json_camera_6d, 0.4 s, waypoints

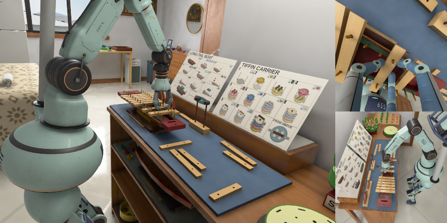R -36 -23 1178, -4 94 34, 50 31 -80, 31, tips 0 -25 147, 19 13 147, -19 13 147. Base. Camera 501, 7 -94 -34
{"arm": {"position": [-0.036, -0.023, 1.178], "rotation": [0.862, -0.141, 0.486, 0.505, 0.314, -0.804], "gripper": 0.031, "thumb": [0.000, -0.025, 0.147], "index": [0.019, 0.013, 0.147], "middle": [-0.019, 0.013, 0.147]}, "base": [0.000, 0.000, 0.000]}

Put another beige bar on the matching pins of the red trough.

{"arm": {"position": [-0.035, -0.024, 1.176], "rotation": [0.863, -0.140, 0.486, 0.504, 0.313, -0.805], "gripper": 0.051, "thumb": [0.000, -0.033, 0.147], "index": [0.030, 0.018, 0.146], "middle": [-0.028, 0.017, 0.147]}, "base": [0.000, 0.000, 0.000]}
